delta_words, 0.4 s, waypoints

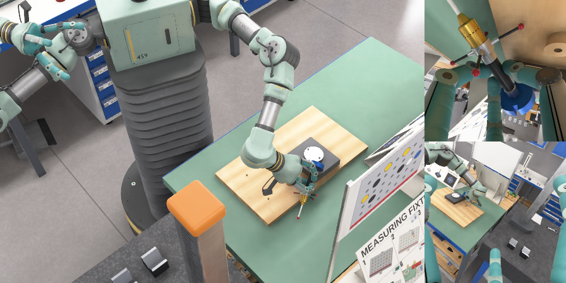R -456 888 1085, 92 7 -38, -39 17 -91, 142, tips 0 -82 147, 71 41 147, -71 41 147. L 202 1309 919, 67 74 6, -66 57 49, 13, tips 0 18 147, 10 -7 144, -10 -8 144. Base. Camera 1370, -5 77 64, 100 7 0

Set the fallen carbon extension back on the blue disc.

R right 0 tipaway 0 L up 25 tipaway 0 close 13t500485493i497509497m504511496 B500500500
